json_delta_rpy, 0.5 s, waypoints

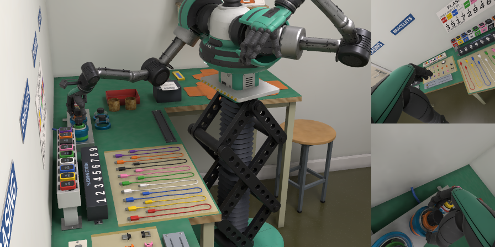R 551 -263 901, 0 0 -100, 20 -98 0, 49, tips 5 15 124, 26 78 125, 8 81 125, -10 40 61, -21 40 55. L 238 476 1278, 0 0 -100, -100 0 0, 96, tips 15 12 123, 21 -106 124, 4 -106 125, -13 -107 122, -28 -104 102. Base. Camera 1032 1515 1634, -44 -81 -39, -88 48 0

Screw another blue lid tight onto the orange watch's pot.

{"right": {"position": {"x": -3.0, "y": -0.7, "z": 1.3}, "rotation": {"roll": 0.0, "pitch": 0.2, "yaw": -15.3}, "grip": 0.35, "thumb": {"thumb_x": 20.5, "thumb_y": 34.5, "thumb_z": -8.7}, "index": {"index_x": -5.3, "index_y": -16.5, "index_z": -3.0}, "middle": {"middle_x": -1.3, "middle_y": -19.2, "middle_z": -5.1}, "ring": {"ring_x": 0.1, "ring_y": 1.2, "ring_z": -4.2}, "little": {"little_x": -0.5, "little_y": 1.5, "little_z": -3.7}}, "left": {"position": {"x": -2.5, "y": -0.1, "z": 0.3}, "rotation": {"roll": 0.0, "pitch": -0.1, "yaw": 0.0}}, "base": {"forward": -0.1, "left": -0.1, "turn_left": 0.0}}
